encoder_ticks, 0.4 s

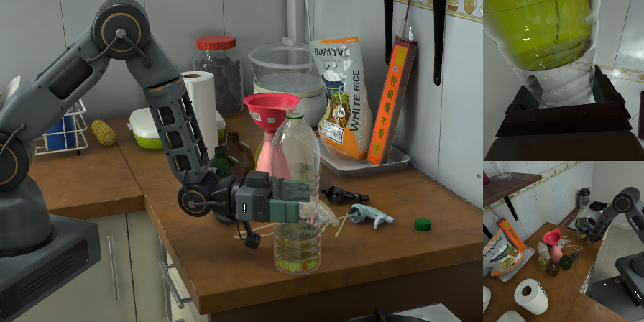R joints 55 42 124 25 -77 -5, 295 -472 133, 18 -98 -1, 98 18 1, 82. Torso joints 538. Camera -881 -996 674, 83 45 -34, 46 -89 -4
2674,2521,3464,2336,1175,1987,82,538

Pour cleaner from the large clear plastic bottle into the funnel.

2614,2399,3518,2431,1220,1848,78,538
